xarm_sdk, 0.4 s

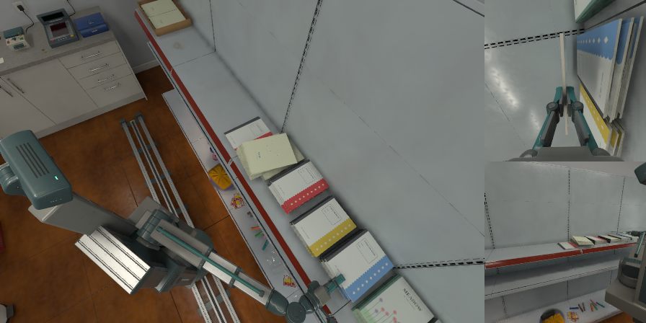R 310 -791 121, 90 -44 -9, -3 13 -99, 4. Base. Camera 93 -460 1115, 39 25 -89, 55 -83 1
arm.set_servo_cartesian([309.6, -791.4, 121.0, -95.0, 6.1, -116.5])
arm.set_gripper_position(37)
base.move(0.0, 0.0, 0.0)

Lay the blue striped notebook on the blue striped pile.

arm.set_servo_cartesian([313.6, -797.8, 95.8, -93.4, 6.1, -116.3])
arm.set_gripper_position(0)
base.move(0.0, 0.1, 0.0)
